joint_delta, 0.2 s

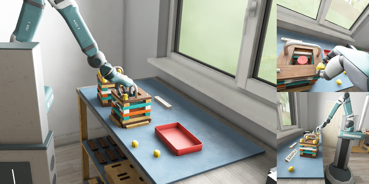R joints 79 13 140 -14 27, 171 -427 175, 29 -6 -96, -18 -98 1, 10, tips 14 28 123, 15 63 124, 7 44 69. Torso joints 663. Base. Camera -1079 -396 714, 92 -7 -38, -6 -100 3

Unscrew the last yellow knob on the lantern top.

R481498463568240490t505533487i506470487m500500497 B500500500
